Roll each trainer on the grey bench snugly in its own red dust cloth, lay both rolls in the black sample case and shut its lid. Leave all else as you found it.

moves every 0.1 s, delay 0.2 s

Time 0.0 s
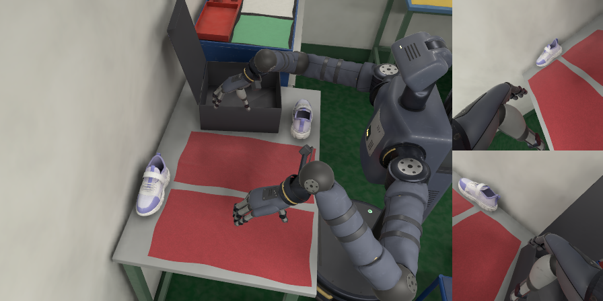C548 R507723502500600500401500516096t515488623i521606624m504606625r487607622l472604602e572714556 L523707377500600500599500484096t515512623i521394624m504394625r487393622l472396602e595709332

hold
R500499500 L500499500
R500496500e500496500 L500496500e500496500
R500491500e500492500 L500491500e500491500
R500487500e500488500 L501487501e501487500
R501484500e500484500 L501484500e500485500
R501481500e500481500 L500481500e499483500
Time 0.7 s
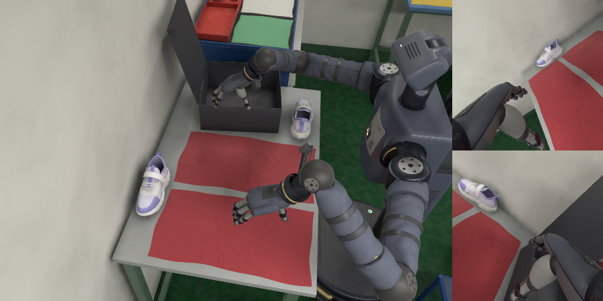C548 R507721502500600500401500516096t515488623i521606624m504606625r487607622l472604602e571711556 L523705377500600500599500484096t515512623i521394624m504394625r487393622l472396602e595706332

R500478500e500479500 L500478500e498480501
R500476500e499478499 L500475500e497479501
R500479500e500480499 L500479500e498481501
R500480500e500481500 L500481500e500481500
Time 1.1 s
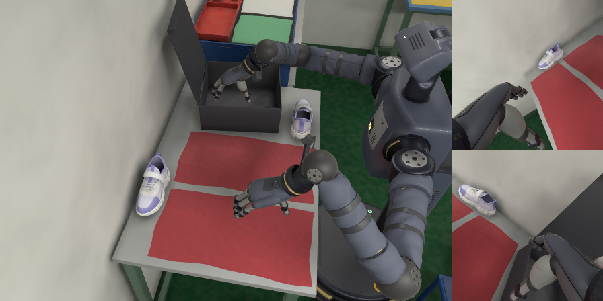C548 R507712502500600500401500516096t515488623i521606624m504606625r487607622l472604602e571702556 L523696377500600500599500484096t515512623i521394624m504394625r487393622l472396602e594697333

R500480500e500480500 L500481501e500480500
R500480500e500480500 L501479500e500480500
R501481501e500481500 L501480500e500481500
R501480500e500481500 L500480500e500480500
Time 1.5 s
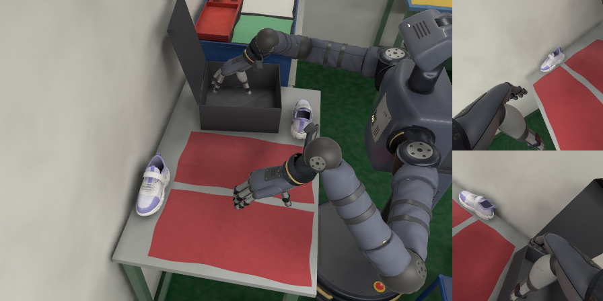C548 R507703502500600500401500516096t515488623i521606624m504606625r487607622l472604602e571694555 L523687377500600500599500484096t515512623i521394624m504394625r487393622l472396602e593689333

R500480500e500480500 L500481500e500480500
R500481500e500480500 L500481500e500480500
R500480500e500480500 L500479500e500480500
R500480500e500480500 L500479500e500479500
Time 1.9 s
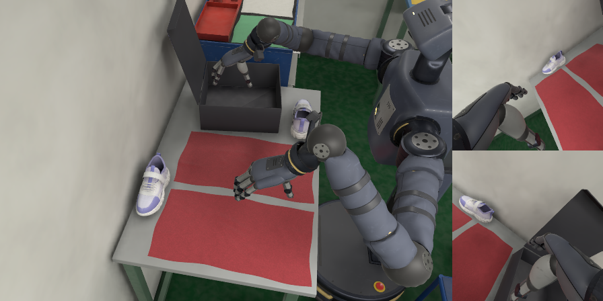C548 R507694502500600500401500516096t515488623i521606624m504606625r487607622l472604602e571685556 L523679377500600500599500484096t515512623i521394624m504394625r487393622l472396602e593681333

R500480500e500480500 L500480501e500480500
R500480501e500480501 L500481500e500480499
R500482501e500482501 L500482500e500481499
R500484500e500484500 L501483500e500483500
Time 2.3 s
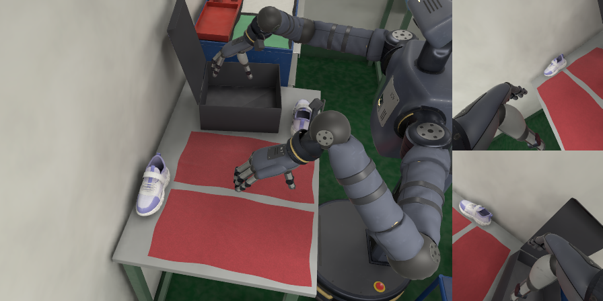C548 R507686502500600500401500516096t515488623i521606624m504606625r487607622l472604602e571676556 L523670377500600500599500484096t515512623i521394624m504394625r487393622l472396602e593672333

R501484500e500485500 L500484500e500485500
R501484500e500484500 L500485500e500485500
R500484500e500484500 L500485500e500484500
R500483500e500483500 L500483501e499483500
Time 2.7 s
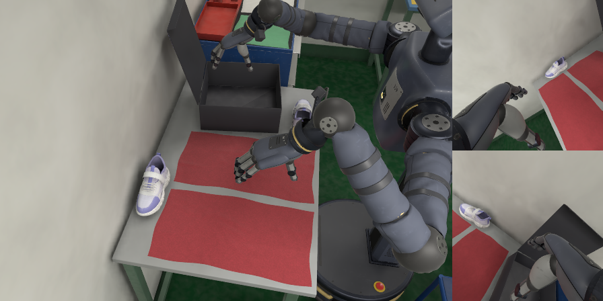C548 R507679502500600500401500516096t515488623i521606624m504606625r487607622l472604602e571670556 L523663377500600500599500484096t515512623i521394624m504394625r487393622l472396602e593665333

R500482500e500482500 L500481500e499482500
R500481500e500482500 L501481500e500481500
R500482500e500482500 L501481500e500482500
R500483500e500483500 L500483500e501483500
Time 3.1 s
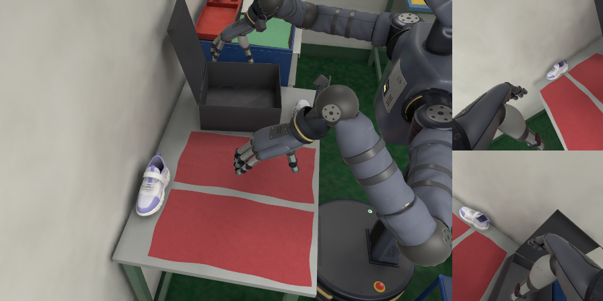C548 R507671502500600500401500516096t515488623i521606624m504606625r487607622l472604602e571662556 L523655377500600500599500484096t515512623i521394624m504394625r487393622l472396602e593657333

R500484500e500484500 L500484500e500484500
R500485500e500485500 L500485500e500485500
R501484500e500485500 L500484501e500485500
R501485500e500485500 L500485501e500484499
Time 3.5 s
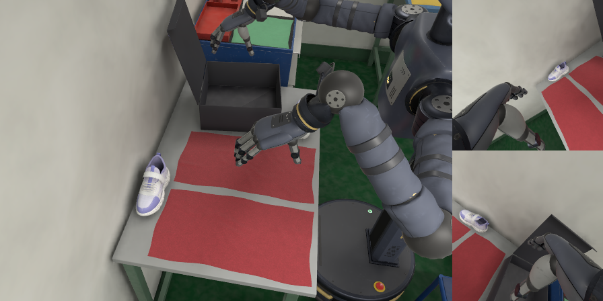C548 R507664502500600500401500516096t515488623i521606624m504606625r487607622l472604602e571655556 L523648377500600500599500484096t515512623i521394624m504394625r487393622l472396602e593650333

R500483500e500483500 L500483500e500483500
R500482500e500482500 L500482500e500482500
R500482500e500482500 L501481500e500482500
R500483500e500483500 L501483500e501483500
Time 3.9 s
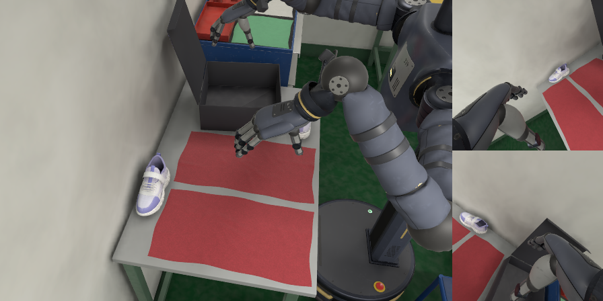C548 R507657502500600500401500516096t515488623i521606624m504606625r487607622l472604602e571648556 L523641377500600500599500484096t515512623i521394624m504394625r487393622l472396602e593643333

R500484501e500484500 L500484500e501484500
R501485501e500485500 L500486500e500485500
R501484500e500485500 L500485500e500485500
R500486500e500485500 L500485500e500484499
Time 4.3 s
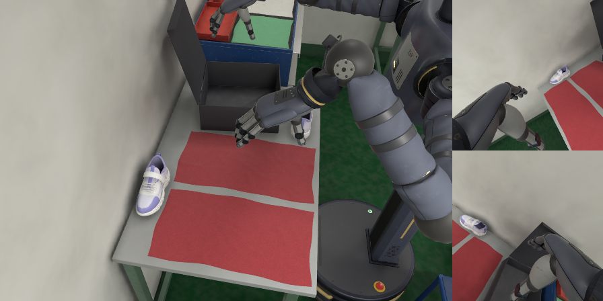C548 R507650502500600500401500516096t515488623i521606624m504606625r487607622l472604602e571641556 L523634377500600500599500484096t515512623i521394624m504394625r487393622l472396602e594636333

R500489500e501486501 L500488500e504483498
R500493500e501491501 L501493501e503489498
Re501496502 L501497500e502494498
L500499500
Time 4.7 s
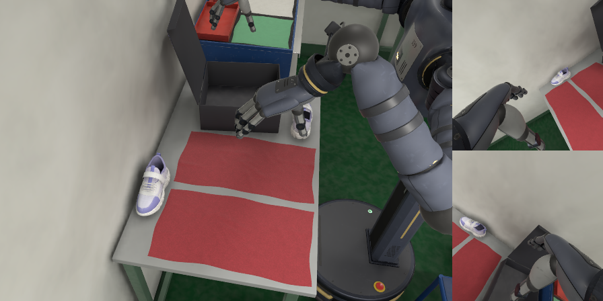C548 R507644502500600500401500516096t515488623i521606624m504606625r487607622l472604602e572635556 L523628377500600500599500484096t515512623i521394624m504394625r487393622l472396602e595630332

hold
hold
hold
hold
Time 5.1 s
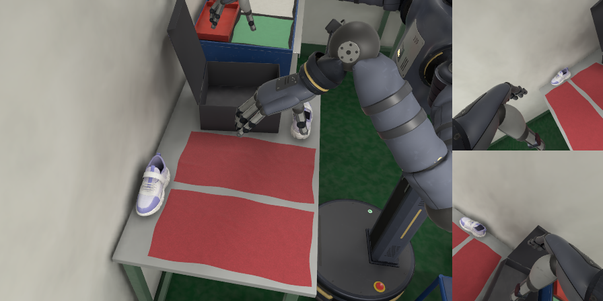C548 R507644502500600500401500516096t515488623i521606624m504606625r487607622l472604602e572635556 L523628377500600500599500484096t515512623i521394624m504394625r487393622l472396602e595630332

B500500505
B500500515
R500499500 B500500529
R500499498 L501500498 B500500541
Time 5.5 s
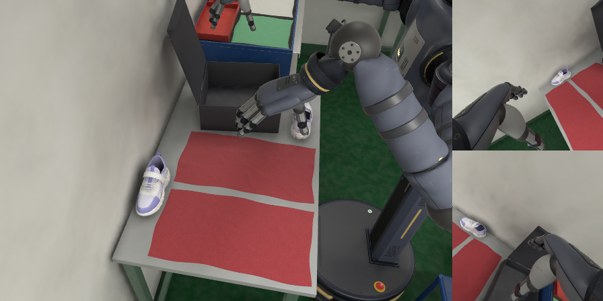C548 R506644500500600500401500514096t515488623i521606624m504606625r487607622l472604602e570635555 L525628375500600500599500486096t515512623i521394624m504394625r487393622l472396602e597630331

B500500551
R501499497 L502500497 B500500559
B500500566
B500500572
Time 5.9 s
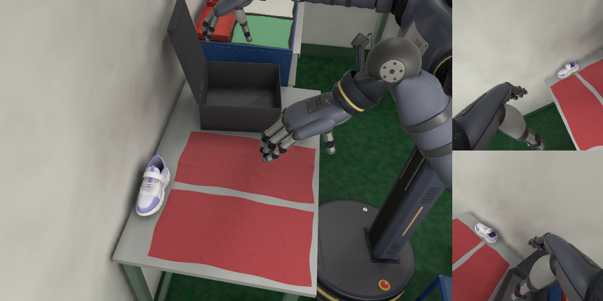C548 R502644477500600500400500500096t515488623i521606624m504606625r487607622l472604602e557635541 L539628357500600500600500500096t515512623i521394624m504394625r487393622l472396602e617629324

L501499500 B500500576
R501500499 B500500579
B500500579
B500500577
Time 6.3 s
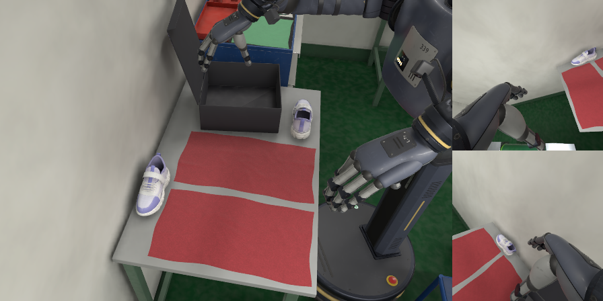C548 R502644443500600500403500478096t515488623i521606624m504606625r487607622l472604602e542635518 L565628334500600500597500523096t515512623i521394624m504394625r487393622l472396602e648629320

B500500572
B500500566
R499499502 B500500559
B500500550
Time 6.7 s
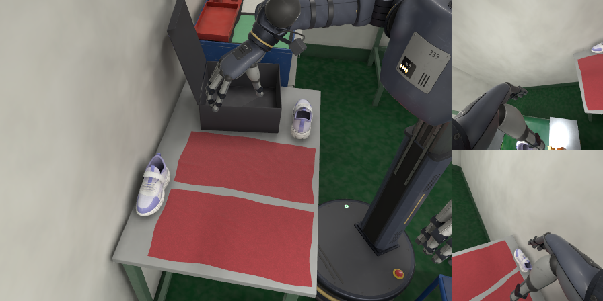C548 R510644410500600500410500457096t515488623i521606624m504606625r487607622l472604602e532635492 L595628317500600500590500543096t515512623i521394624m504394625r487393622l472396602e679629322

L499500501 B500500540
R499500502 B500500529
L498500501 B500500517
R499500503 L497499502 B502500505
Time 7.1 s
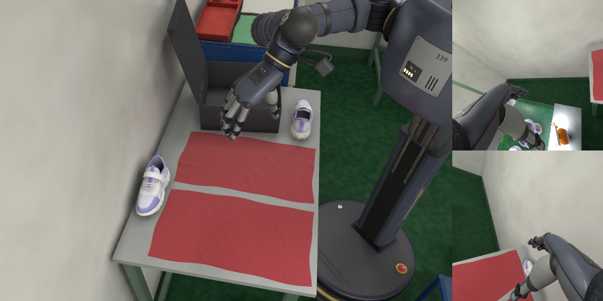C548 R517644393500600500416500446096t515488623i521606624m504606625r487607622l472604602e529635477 L613628311500600500584500554096t515512623i521394624m504394625r487393622l472396602e696629326

B512500500
B527500499
B541500499
B550500499
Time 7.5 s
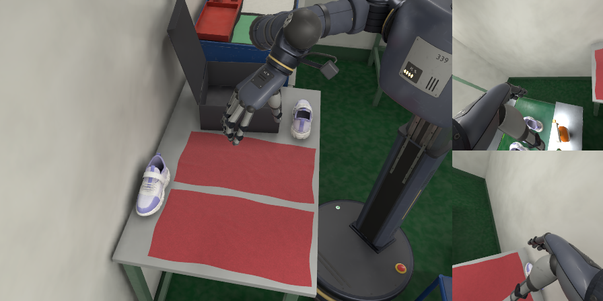C548 R515643390499600500416499445096t515488623i521606624m504606625r487607622l472604602e524635473 L612627309500600500583501555096t515512623i521394624m504394625r487393622l472396602e693630323

R494504495 B553500500
B551500500
B543500500
B530500500
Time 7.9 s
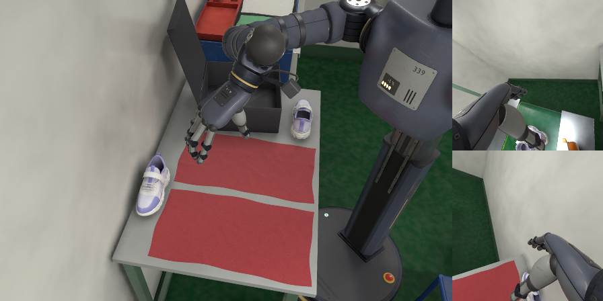C548 R494645376500600500416501445096t515488623i521606624m504606625r487607622l472604602e506635461 L590629295501600500583499555096t515512623i521394624m504394625r487393622l472396602e674630311

B515500500
B504500496
L505498503 B499500489
B499500479
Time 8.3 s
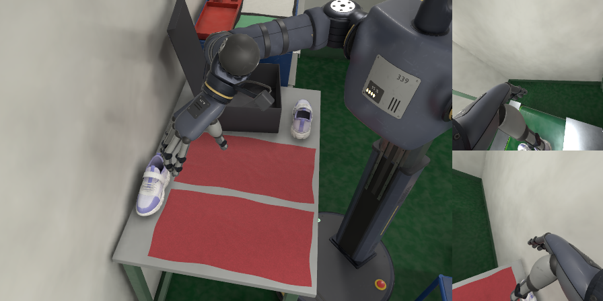C548 R487644373500600500416501445096t515488623i521606624m504606625r487607622l472604602e499635457 L583628291501600500584499555096t515512623i521394624m504394625r487393622l472396602e667630307

L498500501 B500500469
R495502501 B500500459
L495501500 B500500451
B500500444
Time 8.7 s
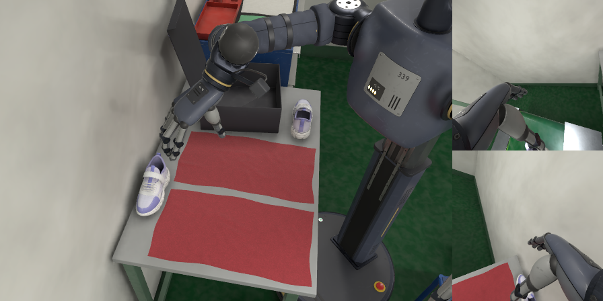C548 R483644385500600500412500453096t515488623i521606624m504606625r487607622l472604602e501635467 L572628295500600500588500547096t515512623i521394624m504394625r487393622l472396602e655630304

B500500438
B500500432
L500499502 B500500427
R499500501 B500500423
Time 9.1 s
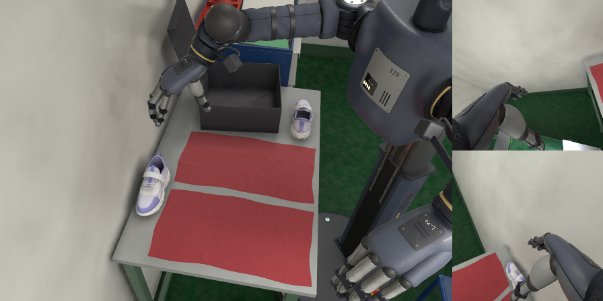C548 R475644412500600500405500470096t515488623i521606624m504606625r487607622l472604602e508635490 L546628308500600500595500531096t515512623i521394624m504394625r487393622l472396602e629630300

L498500501 B500500420
R500500502 B500500418
B500500417
B500500418
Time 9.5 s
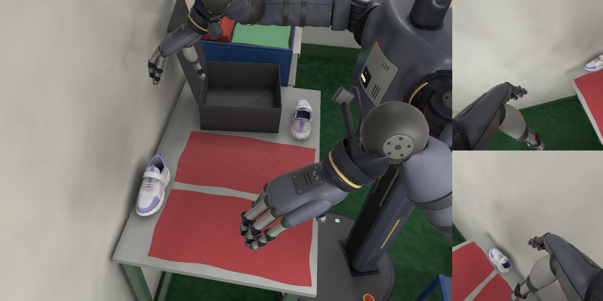C548 R472644448500600500400500493096t515488623i521606624m504606625r487607622l472604602e523635516 L516628330500600500600500507096t515512623i521394624m504394625r487393622l472396602e596630303

B500500420
B500500424
B500500428
B500500433
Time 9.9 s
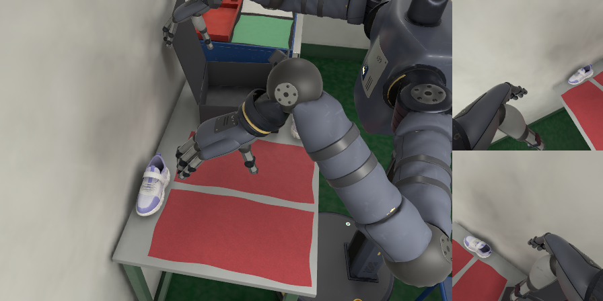C548 R478644485500600500401500517096t515488623i521606624m504606625r487607622l472604602e543635538 L493628359500600500599500483096t515512623i521394624m504394625r487393622l472396602e564630314

R501499499 B500500438
B500500445
L501500499 B500500453
R500500499 L501500498 B500500462
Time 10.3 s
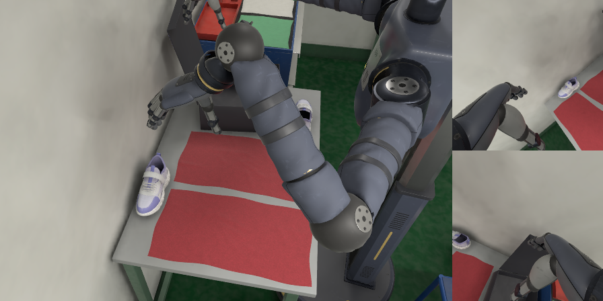C548 R488644511500600500406500535096t515488623i521606624m504606625r487607622l472604602e563635551 L480628385500600500594500465096t515512623i521394624m504394625r487393622l472396602e541630328

B500500472
R500500498 B500500481
B500500490
R499500498 L501500498
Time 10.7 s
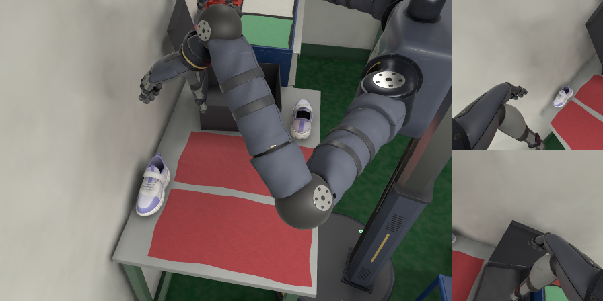C548 R495644523500600500410500543096t515488623i521606624m504606625r487607622l472604602e573635556 L475628399500600500590500457096t515512623i521394624m504394625r487393622l472396602e531630335

hold
R500499499 L500500499
hold
hold
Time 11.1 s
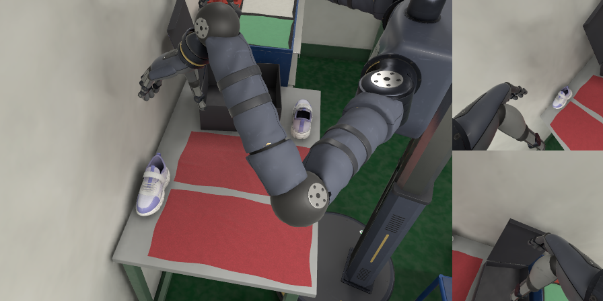C548 R496644523500600500410500544096t515488623i521606624m504606625r487607622l472604602e573635556 L475628399500600500590500456096t515512623i521394624m504394625r487393622l472396602e531630336

hold
hold
Re501500500 Le495508505
Le492513507
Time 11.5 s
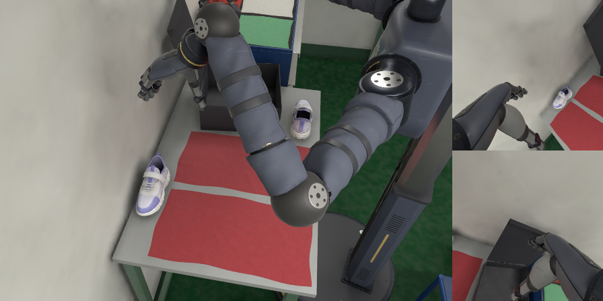C548 R496644523500600500410500544096t515488623i521606624m504606625r487607622l472604602e573635556 L475628399500600500590500456096t515512623i521394624m504394625r487393622l472396602e531630336

Le490516510
Le487516514
Le486518516
Le487518516
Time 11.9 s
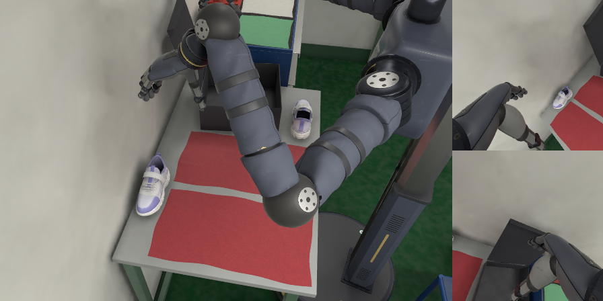C548 R495644523500600500410500544096t515488623i521606624m504606625r487607622l472604602e573635556 L475628399500600500590500456096t515512623i521394624m504394625r487393622l472396602e526636340

Le485519520
Le486517520
hold
hold
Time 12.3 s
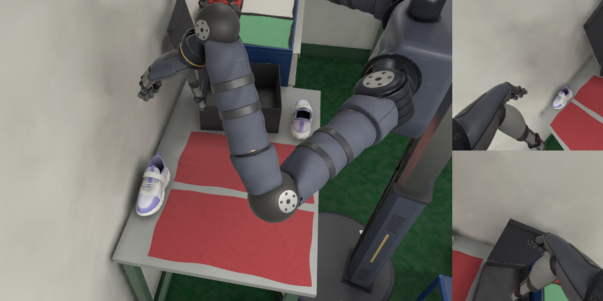C548 R496644523500600500410500544096t515488623i521606624m504606625r487607622l472604602e573635556 L475628399500600500590500456096t515512623i521394624m504394625r487393622l472396602e521644348

hold
hold
R505509506499499501500 L500512502500499500500e509500489
R510521513497498501500 L499526506500498500500e521498475
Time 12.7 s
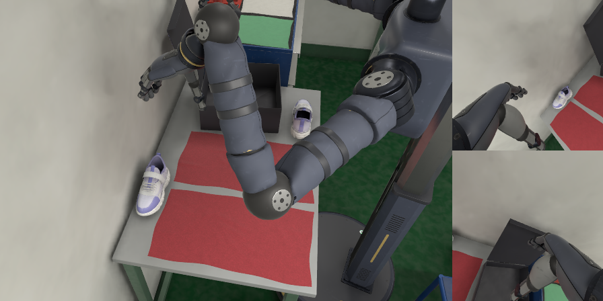C548 R496644523500600500410500544096t515488623i521606624m504606625r487607622l472604602e573635556 L475628399500600500590500456096t515512623i521394624m504394625r487393622l472396602e520644348

R515531519496497501500 L499539509500497500500e526499472
R518537523495496502500 L500547511500497500500
R521542526494495502500 L500553512500497500500
R521543526493495502500 L499554512500496500500
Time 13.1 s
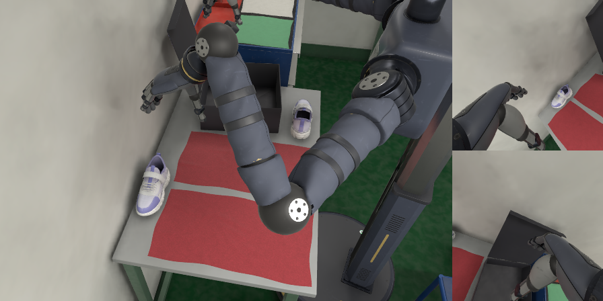C548 R501656530498600495408500540096t515488623i521606624m504606625r487607622l472604602e583645564 L475644402500600499592499460096t515512623i521394624m504394625r487393622l472396602e529645339

R523542522494495502500 L498554512500496500500e513517494
R527541517495496501500 L497555511501496501500e511523499
R532539510496497501500 L495554512501496501500e506525505
R536537504496497501500 L492552514500496500500
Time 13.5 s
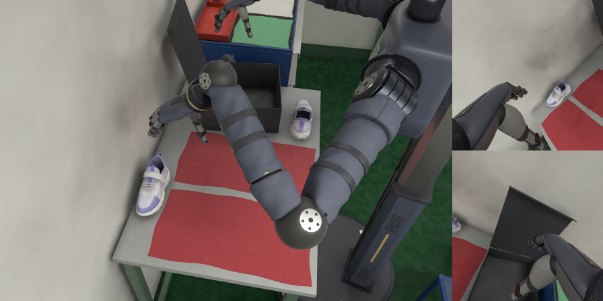C548 R511674539496599486406501533096t515488623i521606624m504606625r487607622l472604602e603657572 L474667407500600500594500465096t515512623i521394624m504394625r487393622l472396602e535652336

R540536499497497501500 L486549517500496500500
R541535497497498501500e551503508 L480548519500497500500
R542535496497498501500 L476546521500497500500
R542534496497498500500 L473544522500497501500
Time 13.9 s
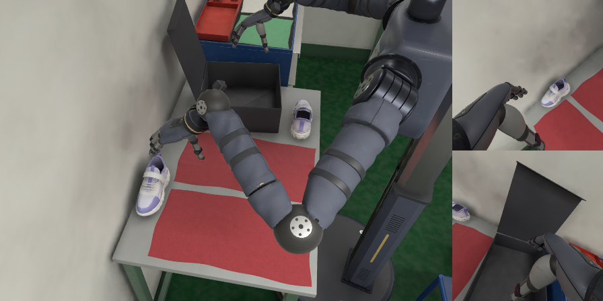C548 R528690539495598481404500529096t515488623i521606624m504606625r487607622l472604602e625661576 L468689414501600500595499470096t515512623i521394624m504394625r487393622l472396602e534664342

R542534495497498500500 L472543522500497501500
R542534496497498501500 L472543522500497501500
R542535496497498501500 L472543522500497501500
R542535496497498500500 L472543522500497501500
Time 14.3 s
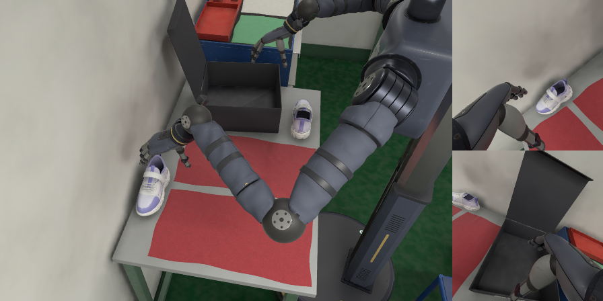C548 R546704537494597477404500526096t515488623i521606624m504606625r487607622l472604602e646658577 L457708424501600500597499474096t515512623i521394624m504394625r487393622l472396602e530676356

R542534495497497500500 L472542521500497501500
R542534496497497501500 L473540520500497501500
R541534496497498501500 L478534517500497501500
R538532496 L483525513
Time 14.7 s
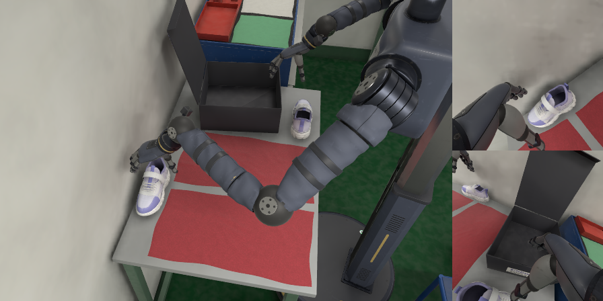C548 R564719535494596473403500523096t515488623i521606624m504606625r487607622l472604602e660648576 L445726433501600500598499478096t515512623i521394624m504394625r487393622l472396602e527683372

R532526496498499500500 L491513507500499501500
R524519497498498500500
R513511499
R504504500 Lm500497499
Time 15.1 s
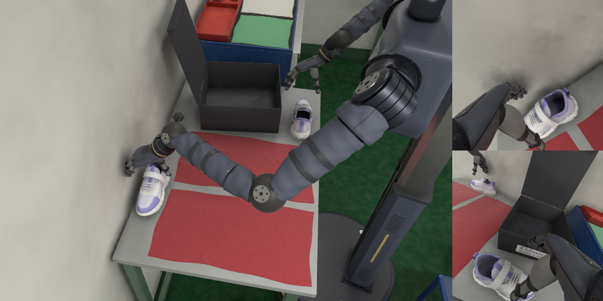C548 R578731533494595470402500521096t515488623i521606624m504606625r487607622l472604602e665643575 L441733436500600500598500480096t515512623i521394624m504396626r487393622l472396602e526685378

hold
hold
R499512496t500504501i500496501m500496500r500496500l500497502 L498511500500499500500t500496501i500504501m500502499r500504500l500503502
R499525492t500505501i500498501m500499500r500495500 L498523500i500502501m500501500r500505500
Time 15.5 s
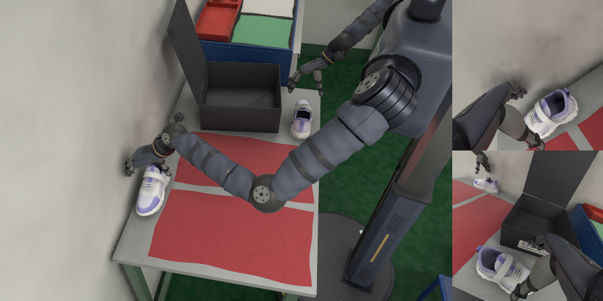C548 R579732533494595470402500520096t515488623i521606624m504606625r487607622l472604602e666643575 L441733436500600500598500480096t515512623i521394624m504396626r487393622l472396602e526685378

R498534489500501500500t500519504i500490503m500493501 L499534499t500481504i500510503m500506500
R496536488t500501500i500498500m500497500 L499538500t500499500i500502500m500501500
R497536488 L499537500
R498533489e495530489 L500531500
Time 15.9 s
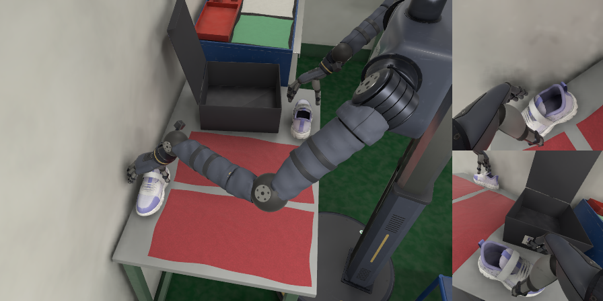C548 R578745529494595469402500521084t515500626i521598627m504601626r488602622l472601604e665657571 L440746436500600500598500481084t515500626i521402627m504401625r488398622l472399604e527688382

R499526491 L501523500i500495499
R498517495 L501516500t500501500i500494498
R499508498 L500509499m500498500
hold
